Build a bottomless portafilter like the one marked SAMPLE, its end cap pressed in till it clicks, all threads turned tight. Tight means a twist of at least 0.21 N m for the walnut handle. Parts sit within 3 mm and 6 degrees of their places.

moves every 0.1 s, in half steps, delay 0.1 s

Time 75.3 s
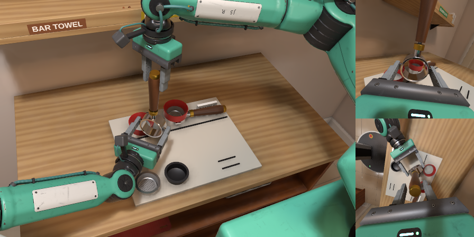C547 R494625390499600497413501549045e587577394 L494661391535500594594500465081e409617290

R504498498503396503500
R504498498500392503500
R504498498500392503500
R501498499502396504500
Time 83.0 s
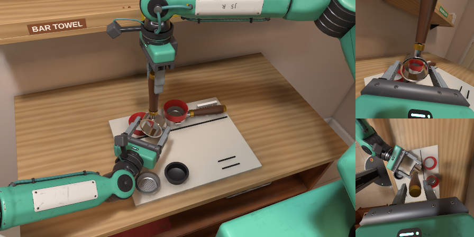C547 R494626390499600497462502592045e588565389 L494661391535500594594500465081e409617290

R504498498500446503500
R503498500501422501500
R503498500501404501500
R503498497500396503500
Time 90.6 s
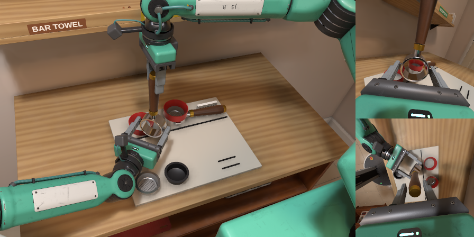C547 R494626390499600497451502587045e588567390 L494661391535500594594500465081e409617290

R504498498500402503500
R501498499500396503500
R503498500502394504500
R503498497502396504500
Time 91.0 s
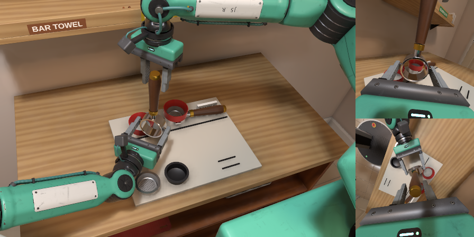C547 R494626390499600497405500531045e588572392 L494661391535500594594500465081e409617290

R504498498501394501500
R504498498501394501500
R503498497500394503500
R501498499500394503500
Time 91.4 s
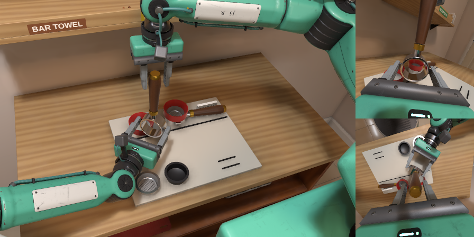C547 R494626390500600498413499451045e588577394 L494661391535500594594500465081e409617290

R503498500500394503500
R504498498502396504500
R504498498502396504500
R504498498500392503500
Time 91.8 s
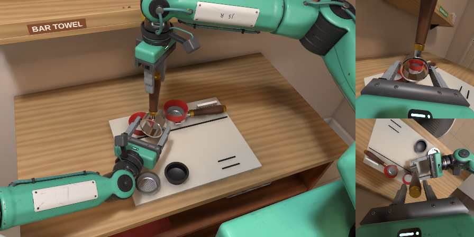C547 R494626390499600498486498401045e587581395 L494661391535500594594500465081e409617290

R501498499500394503500
R501498499501394501500e494510500
R503498497501396501500
R503498497500394503500
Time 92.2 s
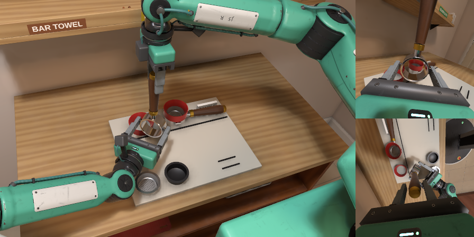C547 R494626390499600498562499422045e587584395 L494661391535500594594500465081e410617290

R504498498500392503500
R504498501500394503500
R503498500500394503500
R503500497500394503500
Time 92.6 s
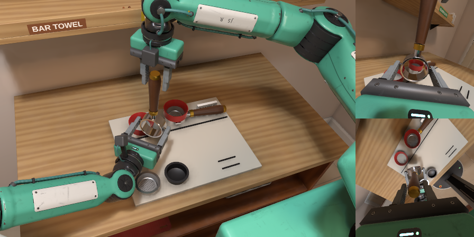C547 R494626390499600498598501482045e586587396 L494661391535500594594500465081e410617290

R503498497500394503500
R503498500502394504500
R504498498502392504500
R504498498501394501500
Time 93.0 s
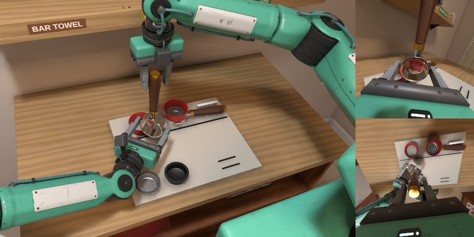C547 R494626390498600497574503568045e586590397 L494661391535500594594500465081e410617290

R501498499501398501500
R501498499501412501500
R504498498501434501500
R504498498499464501500
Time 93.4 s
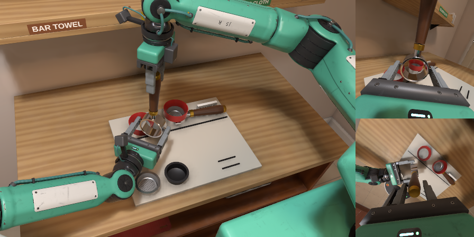C547 R494626390499600498522502598045e585592396 L494661391535500594594500465081e410617290

hold
hold
hold
R503496497501500501460
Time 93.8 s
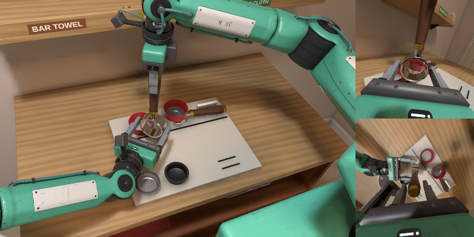C547 R494626390499600497511503599045e585592397 L494661391535500594594500465081e410617290

R503496497501500501460
R504498498500500500466
hold
R503498500500516500500
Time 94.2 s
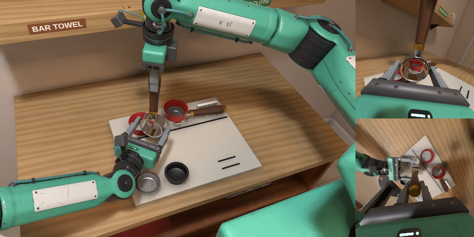C547 R494626390498600497511503599030e586592397 L494661391535500594594500465081e410617290

R504498498501540499500
R504498498500566497500
R503498500500590497500
R503498500500602497500
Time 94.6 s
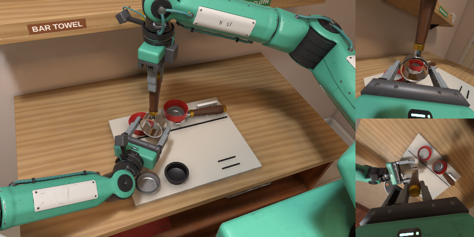C547 R494626390498600497547503588029e586591396 L494661391536500593593500464081e410617290

R504498498500606497500e497486497
R504498498500606497500
R504498498500606497500
R503498500500608497500
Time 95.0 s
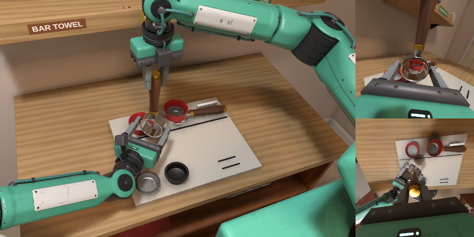C547 R494626390498600497597502526029e586588396 L494661391536500593593500464081e410617290

R503498500500606497500
R503498500500608497500
R504498498500606497500
R504498498500606497500
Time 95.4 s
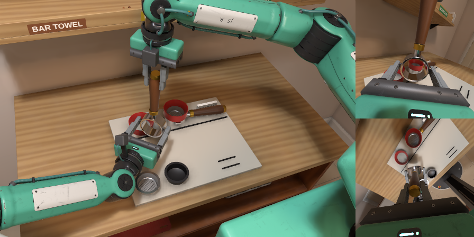C547 R493626390498600497579500439029e587586396 L494661391536501593593501464081e410617290

R504498498501606496500
R504498498501606496500
R504498498500606497500e500480494
R504498498500608497500
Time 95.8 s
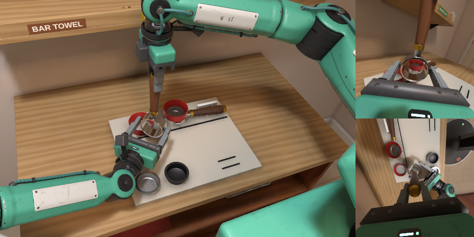C547 R493626390499600498509498400029e587582395 L494661391536500593593501464081e410617290

R504498498500606497500
R504498498500606497500
R504498498500604497500
R504498498501606496500
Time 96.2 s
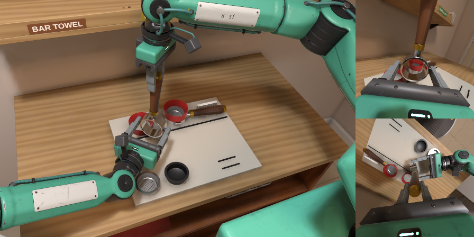C547 R494626390499600497434497425029e588579394 L494661391536500593593501464081e410617290

R503498497501608496500
R504498498500608497500
R504498498500606497500
R504498498500604497500
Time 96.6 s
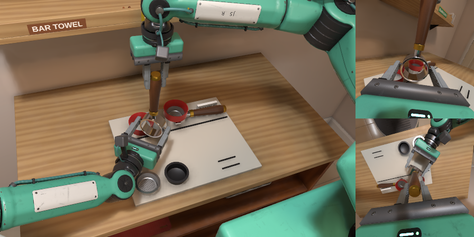C547 R494626390499600497401498488029e588575393 L494661391536500593593501464081e409617290

R503498497500604497500
R503498497500606497500
R503498497500606497500
R503498497500596497500
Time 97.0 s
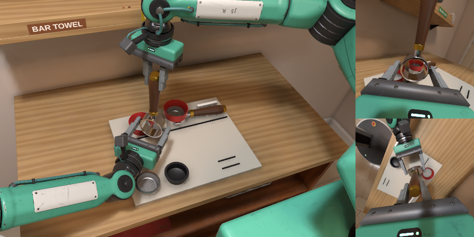C547 R494627390499600497430501571029e588570391 L494661391536499593593500465081e409618290

R504498498500578497500
R504498498499554499516
hold
R504498498501504499500
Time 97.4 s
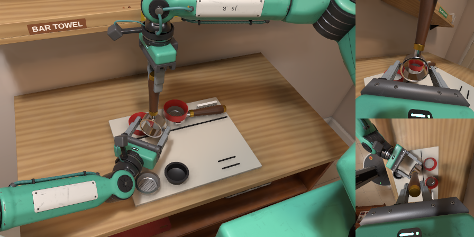C547 R494627390498600497464502593046e588567390 L494661391535500594594500465081e409617290

hold
R501498499500486500500
R503498500499462501500
R504498498500434503500
